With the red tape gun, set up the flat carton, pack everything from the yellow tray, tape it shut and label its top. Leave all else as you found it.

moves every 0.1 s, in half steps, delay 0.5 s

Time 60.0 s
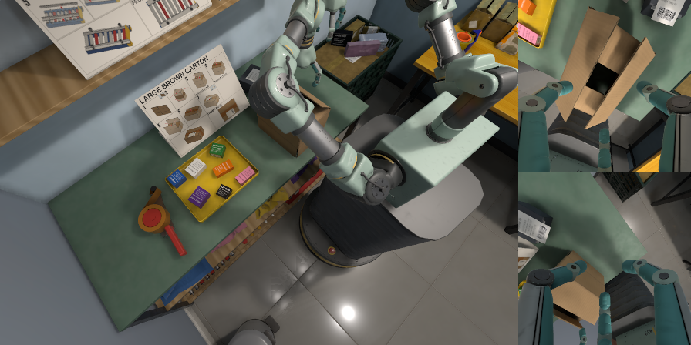C566 R559657463505600498587495451060t500462646i533519646m467519646e622614444 L530666412500600500476500597103t500560647i551470647m449470647e508608345

Rm483509501
Rt500503500i502501500m490506500
Rm492505500
Rm493504500
Rm494504500
Rm494503500
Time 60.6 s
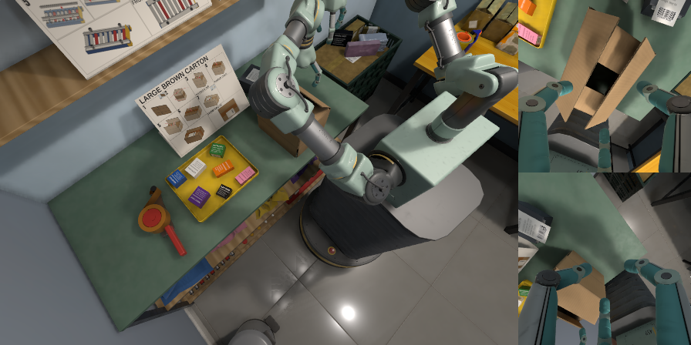C566 R559657462505600498587495451067t500472646i536521646m452528648e622614444 L530666412500600500476500597103t500560647i551470647m449470647e508608345

Rm494503500
Rm494503500
Rm494503499
Rm494504499
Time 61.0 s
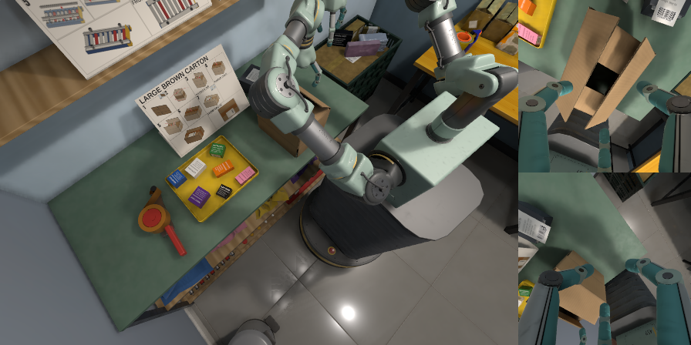C566 R559657462505600498587495451075t500473647i537521646m442534648e622614444 L530666412500600500476500597103t500560647i551470647m449470647e508608345

Rm495503499
hold
B500501501
B500506508
B501515521
R498498494502500500500 B501527537
R490498488 B501538551
